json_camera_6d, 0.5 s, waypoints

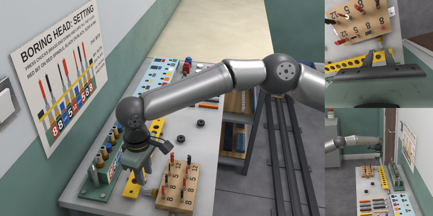R -50 190 805, 10 80 59, -42 57 -71, 33. Base. Camera 1515, -2 -81 -59
{"arm": {"position": [-0.050, 0.190, 0.805], "rotation": [0.904, 0.178, -0.388, -0.416, 0.571, -0.708], "gripper": 0.033}, "base": [0.000, 0.000, 0.000]}

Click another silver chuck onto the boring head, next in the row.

{"arm": {"position": [-0.046, 0.210, 0.806], "rotation": [0.958, 0.053, -0.282, -0.261, 0.572, -0.778], "gripper": 0.033}, "base": [0.000, 0.000, 0.000]}
